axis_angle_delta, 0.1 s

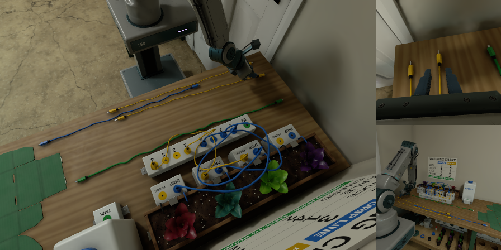R 512 287 48, 9 70 -71, 99 -12 1, 28. Camera 891 -186 714, -37 18 -91, 43 90 0

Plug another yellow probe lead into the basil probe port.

position: 0.2 1.0 -0.3; rotation: -0.98 0.10 0.18 0.1
